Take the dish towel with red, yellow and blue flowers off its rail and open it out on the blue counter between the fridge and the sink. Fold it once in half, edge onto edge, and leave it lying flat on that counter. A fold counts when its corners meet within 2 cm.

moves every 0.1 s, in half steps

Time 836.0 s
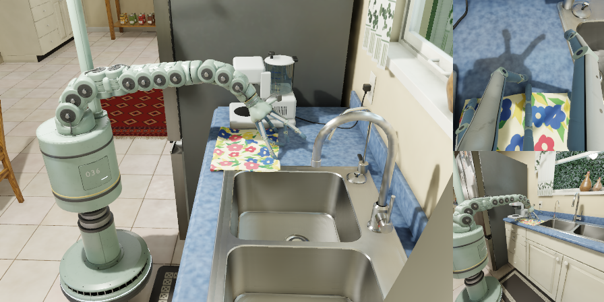C530 R551689593560579486426548452072t500489692i609464685m561584691r494509692l376460676e452625612

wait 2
Rm496494503
R500502502m494492504
R498494504500500500500m493490505
R496478502m493491504
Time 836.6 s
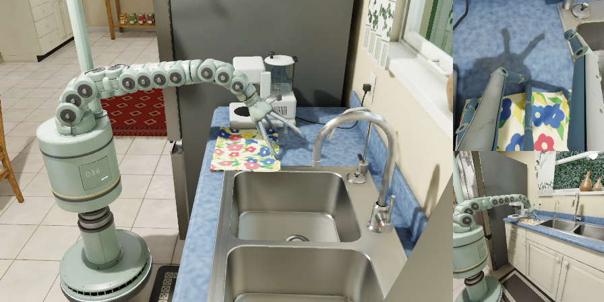C530 R551689594560579486426548452064t500489692i609464685m555575696r494509692l377460677e452625612

R492452498500498500500m500500499
R490442492502498500500m504506497
R494464496m505507496
R498490500m503505497
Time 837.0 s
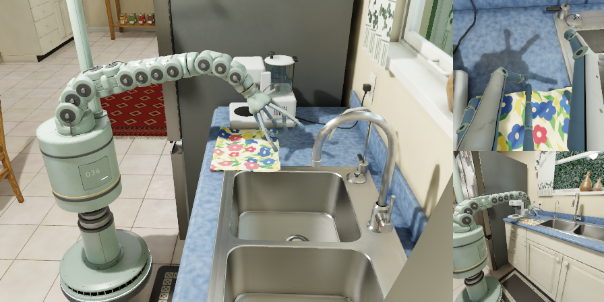C530 R549680593560579487427548452067t500489692i609464685m558579693r494509692l377460677e450618611

R500502500
hold
hold
hold
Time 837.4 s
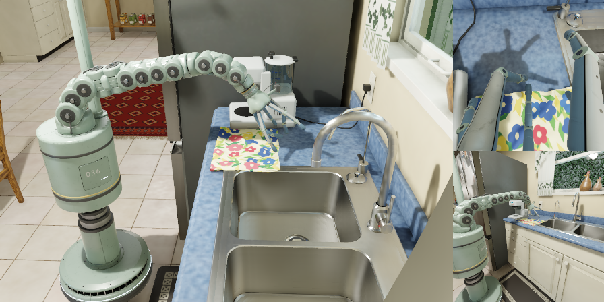C530 R549680593560579487427548452069t500489692i609464685m559581692r494509692l377460677e450619611

R494480494t500466500i439520507m474464502r478531500l567522516
R489458487500500502500i443519506m476468501r475535500
R487444483502500504500t500462499i466511500m484478497r477532499l543514506e501498480
R487446485502500504500t500474499i503499498m501501497r486519499l506502498e509510470
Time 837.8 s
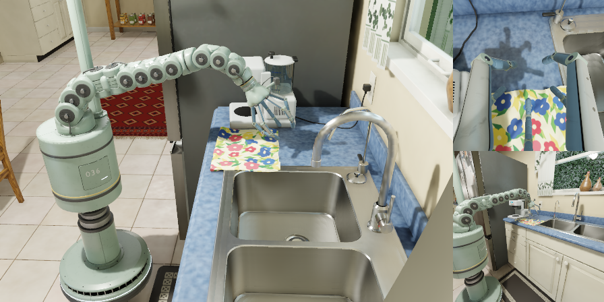C530 R547671590559580487426547452101t500446692i556482692m535548692r467545692l440480693e450616609

R488464489t500477500i513496500m507509499r489515500l492497499e505508470
R492482498t500482500i515495500m509513500r490514500l488496499e503504480
Rt500483500i516495500m510514500r490514500l485495500e502500494
Rt500484500i516495500m510513500r490514500l484495500
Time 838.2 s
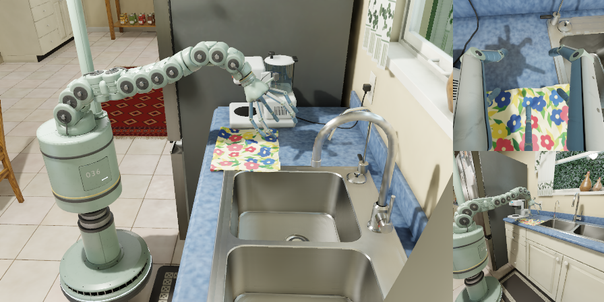C530 R546668589558580488426547452148t500419692i576475692m547565692r453565692l424475692e450617605

Rt500483500i516495500m510513500r490513500l484495500
Rt500487501i515495500m510513500r490513500l484495500
Rt500490500i511496500m507509500r493509500l489496500
Rt500494500
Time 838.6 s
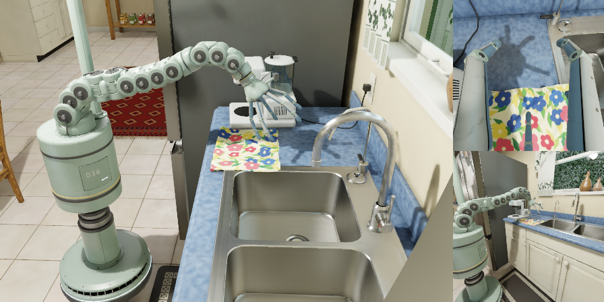C530 R546668589558580488426547452182t500401692i595469692m559581692r441581692l405469692e450617605

Rt500497499r499501500
hold
R500494500e502492498
R500482500e502480498
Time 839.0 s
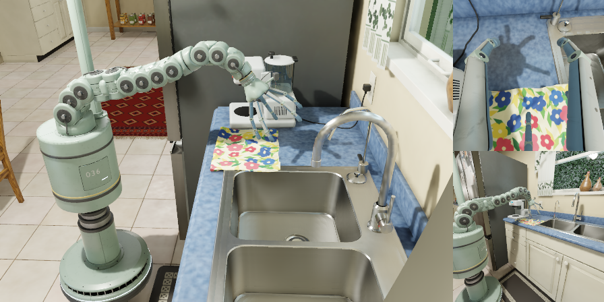C530 R546667589558580488426547452182t500400691i596469692m559581692r441581692l405469692e450617605

R500466500e500468500
R500454502e500458500
R500452502e500454500
R500454500500500502500e500454500
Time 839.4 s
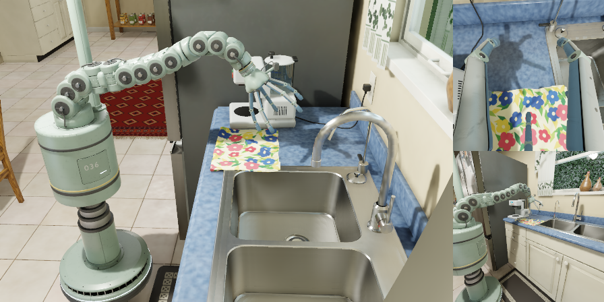C530 R546657589558580488426547452182t500400691i596469692m559581692r441581692l405469692e450608605

R500456500e500454500
R502454500e500454500
R502454500e500454500
R502452500e500454500
